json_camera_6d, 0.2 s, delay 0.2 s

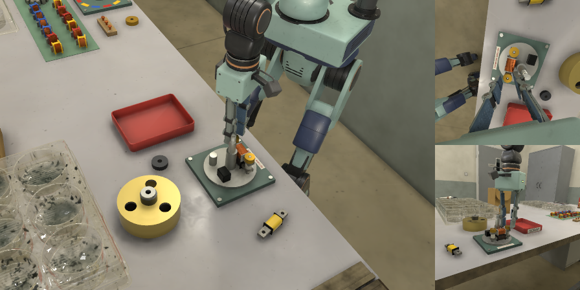R 39 -30 971, -5 70 71, -52 59 -62, 29. Base. Camera 755, 5 -70 -71
{"arm": {"position": [0.039, -0.030, 0.971], "rotation": [0.851, 0.400, -0.340, -0.523, 0.586, -0.619], "gripper": 0.029}, "base": [0.000, 0.000, 0.000]}

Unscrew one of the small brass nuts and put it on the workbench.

{"arm": {"position": [0.038, -0.030, 0.972], "rotation": [0.084, 0.710, -0.699, -0.995, 0.024, -0.095], "gripper": 0.029}, "base": [0.000, 0.000, 0.000]}
